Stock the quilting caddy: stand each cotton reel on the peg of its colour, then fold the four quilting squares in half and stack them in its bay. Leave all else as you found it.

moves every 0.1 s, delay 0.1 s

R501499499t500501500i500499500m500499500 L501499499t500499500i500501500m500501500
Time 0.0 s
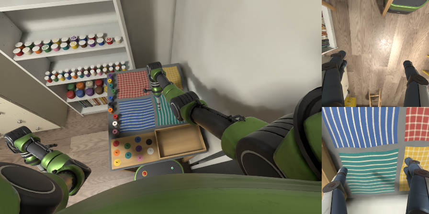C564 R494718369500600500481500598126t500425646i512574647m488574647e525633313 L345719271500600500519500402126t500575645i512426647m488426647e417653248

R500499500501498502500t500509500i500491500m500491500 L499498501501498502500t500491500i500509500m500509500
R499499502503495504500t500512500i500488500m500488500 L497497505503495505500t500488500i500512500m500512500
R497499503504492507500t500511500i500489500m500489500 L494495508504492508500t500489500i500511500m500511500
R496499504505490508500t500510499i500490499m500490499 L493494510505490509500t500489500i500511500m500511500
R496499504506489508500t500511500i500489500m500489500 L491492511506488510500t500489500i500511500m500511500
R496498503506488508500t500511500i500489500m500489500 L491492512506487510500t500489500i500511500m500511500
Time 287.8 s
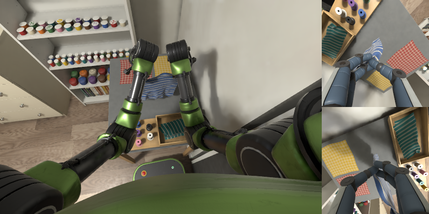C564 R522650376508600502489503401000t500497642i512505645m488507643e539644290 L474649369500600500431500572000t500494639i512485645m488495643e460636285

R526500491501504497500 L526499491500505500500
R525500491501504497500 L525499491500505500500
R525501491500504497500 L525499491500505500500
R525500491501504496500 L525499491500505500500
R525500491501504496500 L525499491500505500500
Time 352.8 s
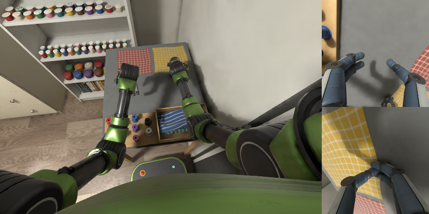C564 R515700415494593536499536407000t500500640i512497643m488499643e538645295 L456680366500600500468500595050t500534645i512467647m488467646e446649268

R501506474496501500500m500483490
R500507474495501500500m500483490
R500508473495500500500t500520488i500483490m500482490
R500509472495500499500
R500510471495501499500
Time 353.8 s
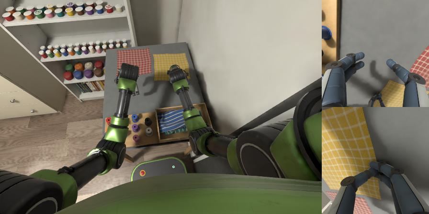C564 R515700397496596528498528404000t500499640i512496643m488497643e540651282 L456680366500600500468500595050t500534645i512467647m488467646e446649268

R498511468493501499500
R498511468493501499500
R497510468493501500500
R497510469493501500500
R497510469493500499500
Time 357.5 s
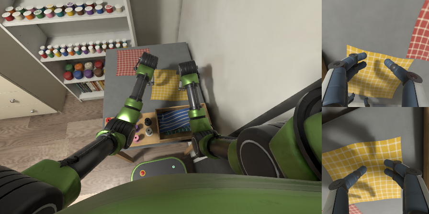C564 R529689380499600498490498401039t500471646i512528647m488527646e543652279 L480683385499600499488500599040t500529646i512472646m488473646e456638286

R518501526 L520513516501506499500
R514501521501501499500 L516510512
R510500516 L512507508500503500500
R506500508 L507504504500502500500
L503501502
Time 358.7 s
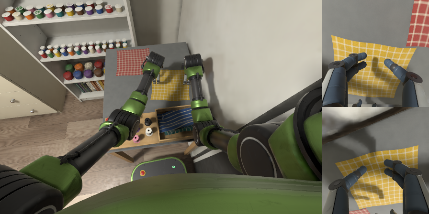C564 R536690391500600499489499401039t500471646i512528647m488527646e544649289 L488688392500600500495500600040t500529646i512472646m488473646e460631292

R499508498 L499510498
R500511498 L499513498
R500513498 L499515498499500499500
R500513498 L499515498
R499512499 L499514498
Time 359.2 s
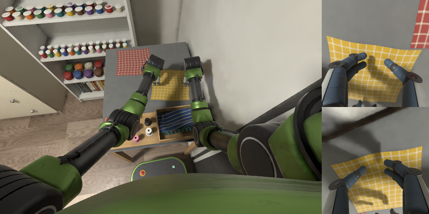C564 R536694390500600499489499401039t500471646i512528647m488527646e544649288 L488693391500600499495501600040t500529646i512472646m488473646e460631292

R499509499 L499511498
R499506499 L499508498
R500503499 L499504499
L500502499
hold
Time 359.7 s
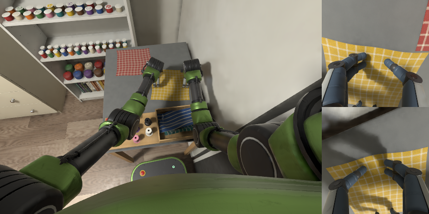C564 R536697390500600499489499401039t500471646i512528647m488527646e544649287 L488697391501600499495501600040t500529646i512472646m488473646e460631293

R499499499
R499499499
hold
R499500499 L499500499
R499502499 L499501499
R500503499 L499503499
R500504499 L499503499
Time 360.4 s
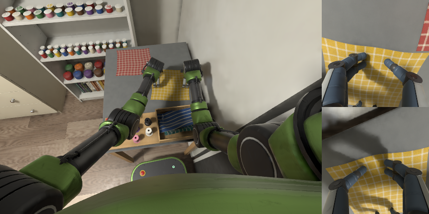C564 R536698390500600499489499401039t500471646i512528647m488527646e544649287 L488698391501600499495501600040t500529646i512472646m488473646e460631293

R500504499 L499504498
R500505499 L499504498
hold
Rt500499500
hold
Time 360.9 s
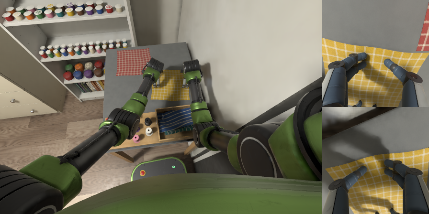C564 R536699391500600500489500401039t500472645i512528646m488528646e544649288 L488698392501600500495500600039t500529645i512472646m488473646e460631294

R500504498
Ri500499500
Rt500498500
Li500500501
Rt500498501 L499504498t500501500
R500503499m500501501
hold
Lt500501501
Li500499501
hold
Ri500499501
R500504498500500500500 L499504498t500502501
Rt500497501
Rt500499500 L499503498
R500503499
Rm500502500 Lt500502500
L499504498
Rt500501500
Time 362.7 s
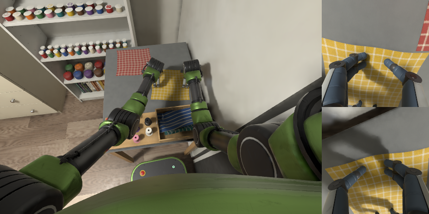C564 R536698391500600499489499401041t500470646i512528647m488528647e544649288 L488698392501600499495501600039t500529645i512473647m488473646e460631294

hold
Li500498500
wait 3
Ri500499500m500499500
R500504499
Lt500502501
hold
Ri500499500
R500503499
Li500498501
Rt500501499 Lt500503501
hold
hold
Rt500499500m500499500
R500503499500500500500 Lt500503500
Rt500499501 Li500497500
hold
Rm500499500
Li500497501
R500504499
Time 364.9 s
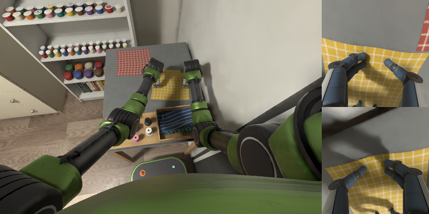C564 R536699391500600499489499401040t500471645i512528646m488528647e544649288 L488698392501600499495501600039t500529645i512472646m488473646e460631294

hold
Rm500498500
Lt500502501
hold
Li500496501
hold
Rt500504500i500496500m500495500 Lt500497501i500502501m500504501
Rt500505500i500495500 Lt500496500i500504500m500504500
R500503498 Lt500495500i500505500m500505500
Rt500505500i500495500m500495500 Lt500494500i500506500m500505500
Rt500505500i500495500m500495500 Li500506500m500505500
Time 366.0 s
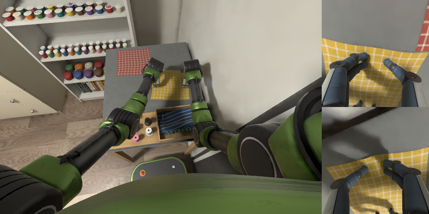C564 R536699391500600499489499401033t500475646i512525646m488525647e544649288 L488698392501600500495500600033t500526646i512475647m488477647e460631294

R499504499t500505500i500495500m500495500 Lt500497500i500506500m500505500
Rt500505500i500495500m500495500 Lt500500499i500506500m500505500
Rt500505500i500495500m500495500 Li500506500m500505500
R500503499t500505500i500495500m500495500 Li500506500m500505500
Rt500505500i500495500m500494500 Li500506500m500505500
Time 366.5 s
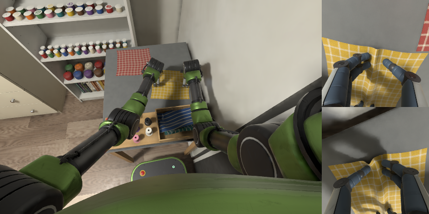C564 R536698391500600499489499401024t500481646i512522647m488521647e544649288 L488698392500600499495501600027t500526645i512480647m488483647e460631294

Rt500505500i500495500m500494500 Lt500501500i500501500m500505500
R500504499t500505500i500494500m500494500 Lm500505500
Rt500505500i500494500m500494500 Lm500505500
Rt500505500i500494500m500494500 L499503500m500506500
Rt500506500i500494500m500493500
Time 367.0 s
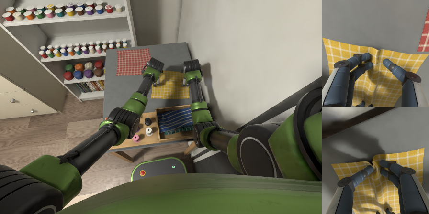C564 R536698391500600499489499401012t500488646i512517647m488517647e544649289 L488698392500600499495501600024t500526645i512481647m488489647e460630294

R500503500t500506499i500494499m500493499 Lm500501500
Rt500506500i500499499m500498499 Lt500488497i500510497m500509496
Rt500505500 Lt500476491i500519493m500518491
Rt500505500 Lt500469485i500525488m500525486
R500503499t500505497i500495498m500494498 L500502499t500476488i500520491m500520489
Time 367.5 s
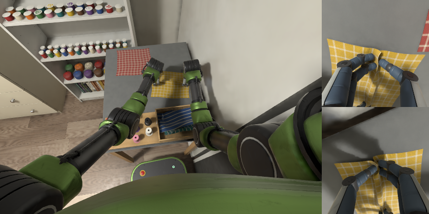C564 R536698391500600499489499401002t500495646i512515647m488515647e544649288 L488699392501600498495502600000t500513641i512493643m488499643e460630294

Rt500515491i500485495m500484494 Lm500519491
Rt500524483i500477490m500475489 L499501499i500512495
R500503498t500526481i500477489m500474488 L499502499t500481491i500512495
L499503499i500513494m500519490
Rt500525482 Lt500480490
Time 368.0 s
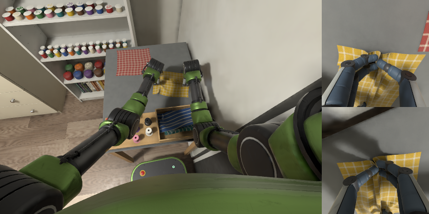C564 R536699391500600499489499401000t500499643i512511645m488512646e544649288 L488699392501600499495501600000t500511641i512497642m488500643e460631294

R501504499
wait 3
Lt500479489
hold
hold
R500501498 L499500499500500501500i500514493m500520489
R500498498 L499497499
R500492498 L499490499
R500486498 L500484498
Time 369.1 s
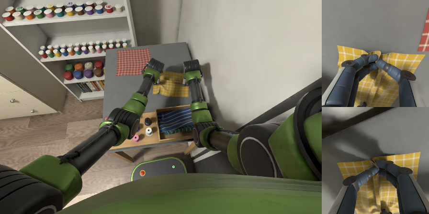C564 R536698391500600499489499401000t500499643i512510645m488512646e544649288 L488699392500600499496501600000t500511641i512498642m488500644e460631293

R500480498 L500476497
R500475498 L499473496501500501500
R501474498 L499471496i500514493m500520488
R501473498 L499471495500499501500
R501473498 L500470495
